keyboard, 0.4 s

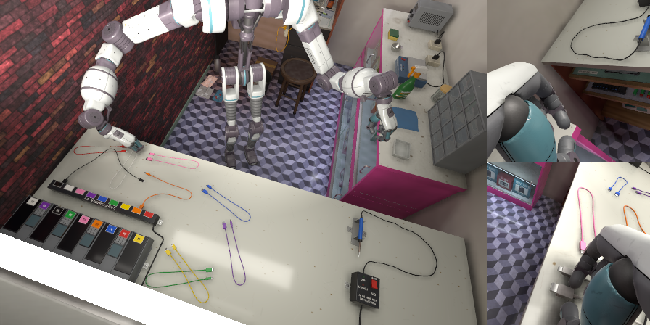R -532 1100 713, 4 99 10, 91 1 -42, 10, tips 24 36 133, 26 80 135, 9 54 93. L 669 901 690, 1 100 0, -54 1 84, 2, tips 24 -42 133, 27 -75 135, 9 -54 93. Base. Camera 1102, 4 86 50, 100 -5 0

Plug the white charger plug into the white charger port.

R> d1 f4 s1 x1 index 0 0 1
